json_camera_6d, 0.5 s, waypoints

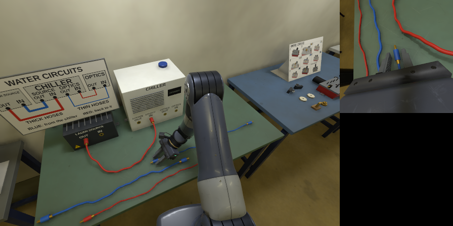R -68 238 817, -66 70 29, -42 -65 63, 30. Base. Camera 772, 0 -69 -72
{"arm": {"position": [-0.068, 0.238, 0.817], "rotation": [-0.627, -0.296, -0.720, -0.417, -0.653, 0.632], "gripper": 0.030}, "base": [0.000, 0.000, 0.000]}

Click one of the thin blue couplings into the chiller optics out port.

{"arm": {"position": [-0.068, 0.240, 0.820], "rotation": [-0.627, -0.296, -0.720, -0.417, -0.654, 0.631], "gripper": 0.000}, "base": [0.000, 0.000, 0.000]}
